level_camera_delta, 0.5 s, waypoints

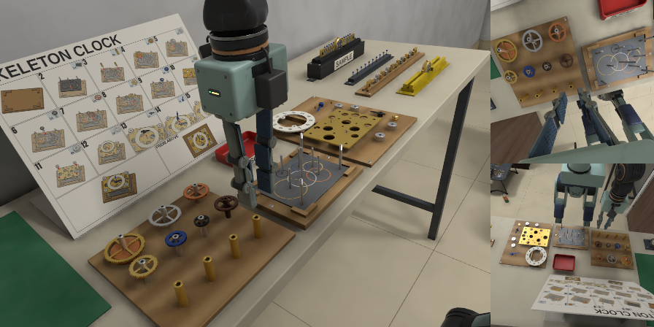R -16 296 412, 1 100 0, 67 0 74, 28. Base. Camera 396, -6 53 84, 99 11 0

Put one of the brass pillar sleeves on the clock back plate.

R497531505500500500500
